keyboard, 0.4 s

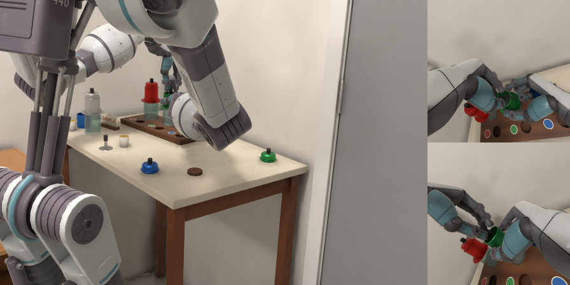R -135 467 1981, -61 25 75, 78 1 63, 30, tips 22 22 153, 23 89 155, 9 56 79. L -142 412 1986, 0 100 -2, -56 -1 -83, 14, tips 21 -41 153, 34 -75 155, 9 -75 154. Base. Camera 581, 1 30 95, 100 -4 0

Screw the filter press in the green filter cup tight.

R> x15 L> f1 q44 x1
